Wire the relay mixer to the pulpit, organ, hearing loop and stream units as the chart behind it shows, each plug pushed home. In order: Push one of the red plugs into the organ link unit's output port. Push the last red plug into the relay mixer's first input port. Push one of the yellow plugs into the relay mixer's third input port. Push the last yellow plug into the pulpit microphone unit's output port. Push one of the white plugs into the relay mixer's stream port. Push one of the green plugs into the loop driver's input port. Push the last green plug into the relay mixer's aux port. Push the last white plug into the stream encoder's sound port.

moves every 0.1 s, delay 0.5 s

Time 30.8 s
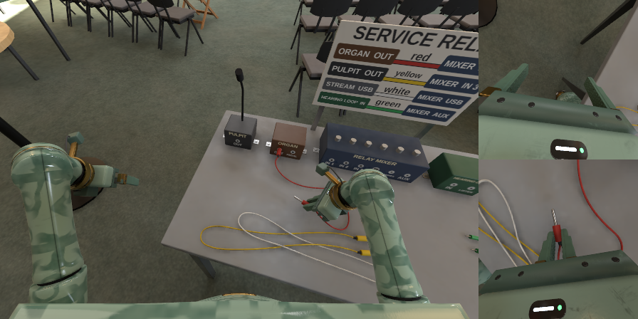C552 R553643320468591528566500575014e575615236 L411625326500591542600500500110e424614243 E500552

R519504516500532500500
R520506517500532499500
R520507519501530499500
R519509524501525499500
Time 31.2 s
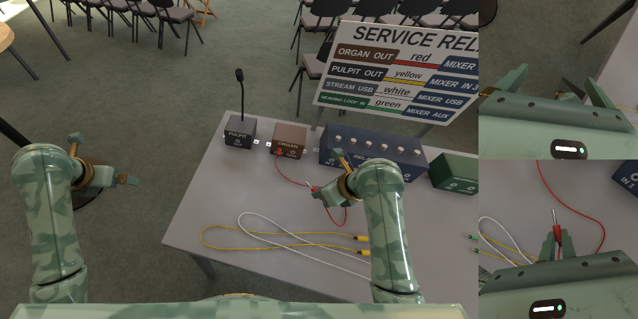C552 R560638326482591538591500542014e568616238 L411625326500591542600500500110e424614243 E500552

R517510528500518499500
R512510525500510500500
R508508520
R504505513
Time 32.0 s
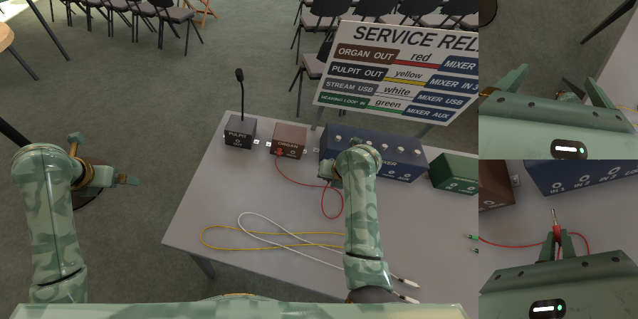C552 R574645344511591540596501473014e561614253 L411625326500591542600500500110e424614243 E500552

hold
hold
hold
R502499501
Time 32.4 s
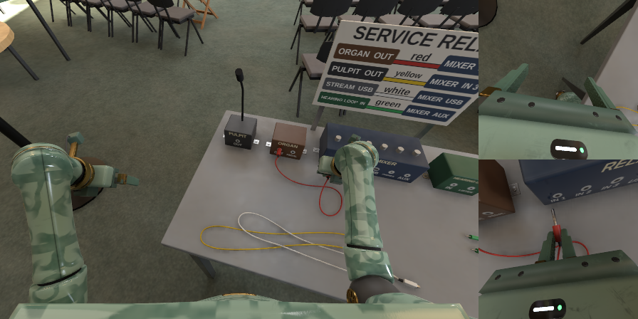C552 R575646347511591541596500473014e562613255 L411625326500591542600500500110e424614243 E500552

R505500502
R506500502500501499500
R505500502
R504500502
R505500502
R505500502
R504500503
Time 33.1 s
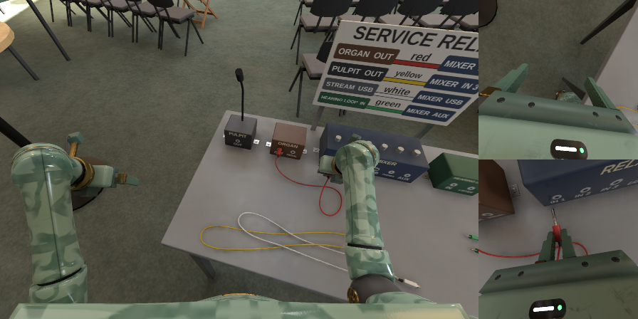C552 R576646348511591540596500473014e563613256 L411625326500591542600500500110e424614243 E500552

R503499505
R502499505
R501499505
R501499505
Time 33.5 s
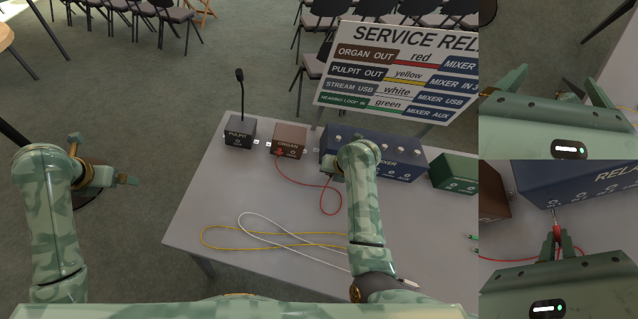C552 R578646349512591540596500473014e564613257 L411625326500591542600500500110e424614243 E500552

R502500505
R502499506
R502499506
R502499505
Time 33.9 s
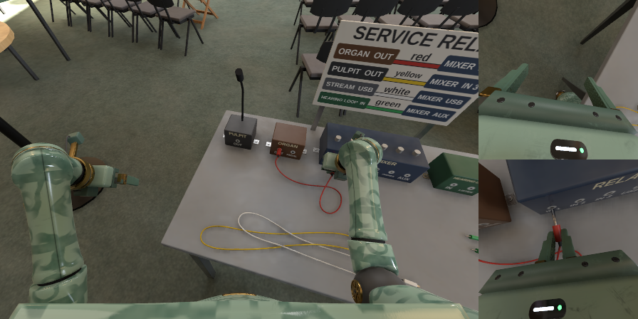C552 R580646351512591540596499473014e565612259 L411625326500591542600500500110e424614243 E500552

R502499505
R503499507
R503499508
R503499506
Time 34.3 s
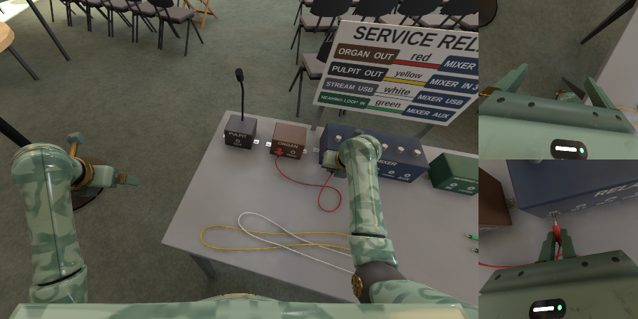C552 R580646353512591540596500473014e566611261 L411625326500591542600500500110e424614243 E500552

R503499507
R504499509
R504499510
R505499511
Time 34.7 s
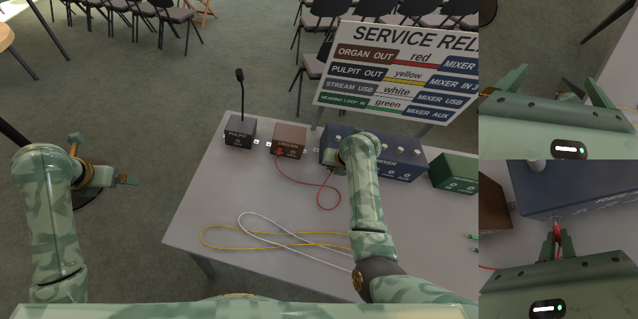C552 R581646356511591540596500473014e566610263 L411625326500591542600500500110e424614243 E500552

R505499511
R504499510
R504499510
R505499512
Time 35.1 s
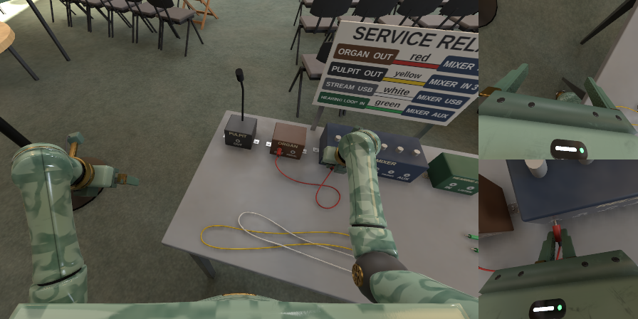C552 R581646357511591539596500473014e567609266 L411625327500590543600500500110e424614244 E500552

R501502502500500500500
R501500502502501500500
hold
hold
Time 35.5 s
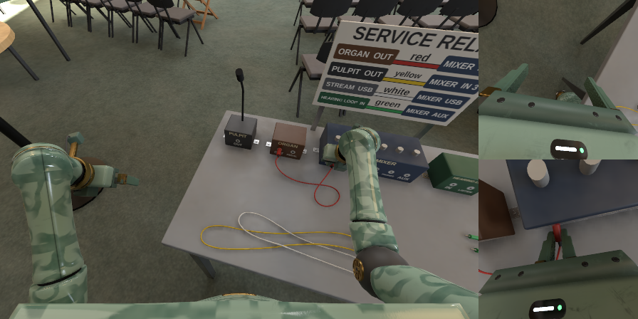C552 R582646359511591539596500473014e567608268 L411625327500590543600500500110e424614244 E500552

hold
hold
R502499503
R502499502502500499500
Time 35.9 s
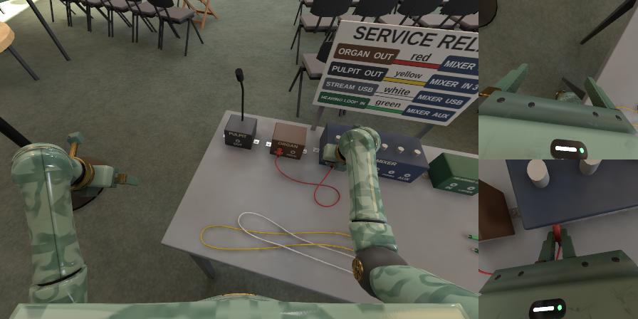C552 R581646358511591539596500473014e567609266 L411625326500591542600500500110e424614243 E500552

R501499501
hold
hold
hold
Re509500498
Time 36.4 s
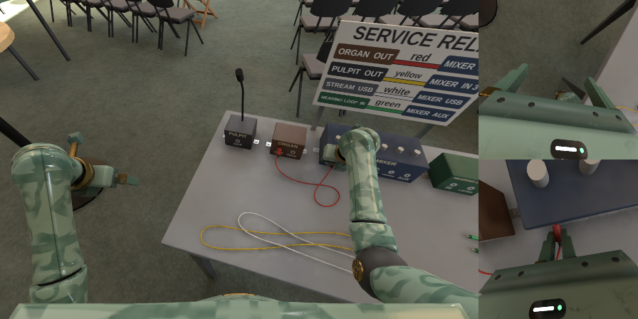C552 R581646359511591539596500473014e567609266 L411625326500591543600500500110e424614243 E500552

Re523499496
Re533496496
R502498501e536493498
Re536490499
Re535488501
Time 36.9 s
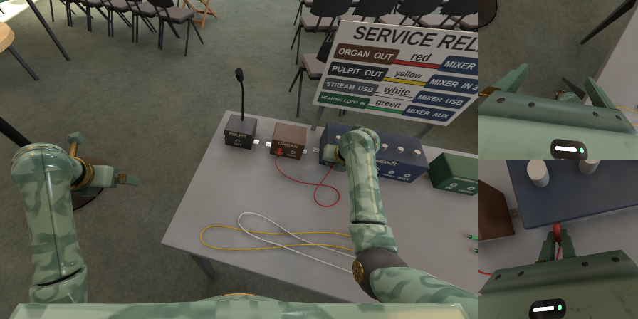C552 R581646358512591540596500473014e568609266 L411625326500591542600500500110e424614243 E500552

R502499500501501500517e530487501
Re518492501
R500497497500500500500
R497486492
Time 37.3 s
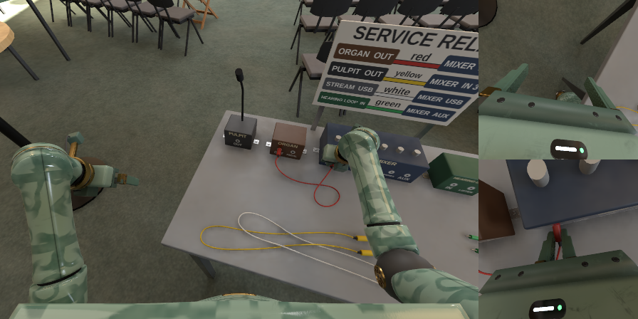C552 R581646358511591540596500473014e582606265 L411625326500591542600500500110e424614243 E500552

R496476485500502500500
R498472472500510500500
R500475460500518500500
R503485453501526500500
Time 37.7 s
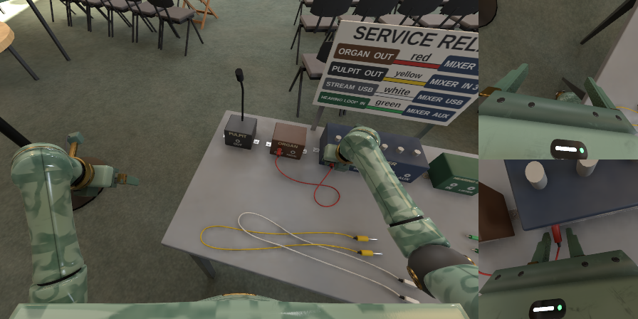C552 R581646358511591540596500473031e590602265 L411625326500591542600500500110e423614243 E500552

R505494450501532500500
R507500450500535499500
R507503450499535499500
R507505450499534500500e459512473
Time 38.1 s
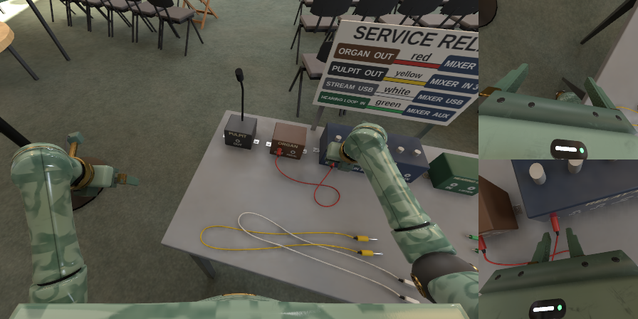C552 R581636349515591539593500464031e589606259 L411625326500591542600500500110e423614243 E500552

R507507450500534499500e461508474
R506509450500535499500e463505474
R505511451499534499500
R505516456499530499500
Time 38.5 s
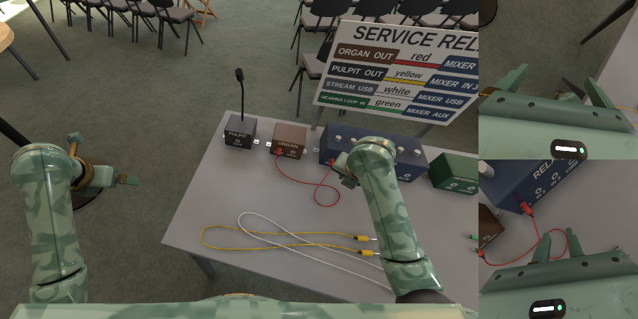C552 R583634328531591529566501425031e575614246 L411625326500591542600500500110e424614243 E500552

R503520466500523500500e486499480
R502522481500513500500e499499485
R501520494e506500491
R500514499
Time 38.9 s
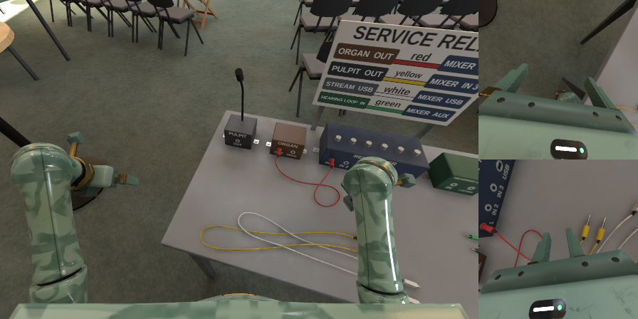C552 R586637307541591510521501402031e559617234 L411625326500591542600500500110e424614243 E500552

R499507500
R499503500
hold
hold
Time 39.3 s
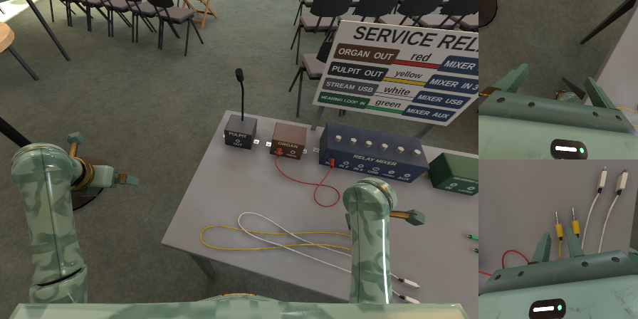C552 R588646295542591498493501400031e557616227 L411625326500591542600500500110e423614243 E500552

hold
hold
R500500500
R501502501
